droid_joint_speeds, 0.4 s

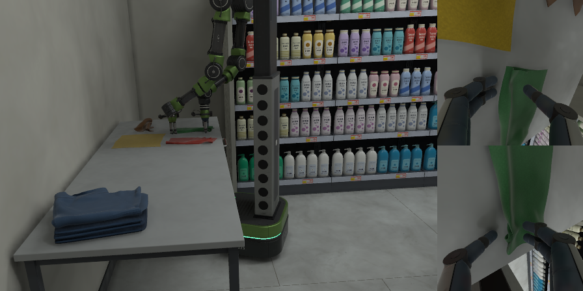R joints -65 5 65 9 -62 131, 260 84 831, 17 -45 -88, 30 -82 48, 42, tips 0 -30 146, 12 29 147, -12 29 147. L joints 17 2 55 74 -76 61, 449 154 833, 16 -46 -87, 30 -82 48, 43, tips 0 31 145, 12 -29 147, -12 -29 146. Torso joints 839. Base. Camera -608 2320 1452, 32 -90 -30, -95 -32 -4

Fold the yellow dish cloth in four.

[-0.08, 0.09, -0.08, -0.01, 0.01, 0.09, 0.64, 0.000, 0.000, 0.000, 0.000, 0.000, 0.000, 0.000, 0.000, 0.000, 0.13, -0.02, 0.05, -0.07, -0.12, -0.01, 0.64, 0.000, 0.000, 0.000, 0.000, 0.000, 0.000, 0.000, 0.000, 0.000, 0.000, 0.000, 0.000, 0.000]
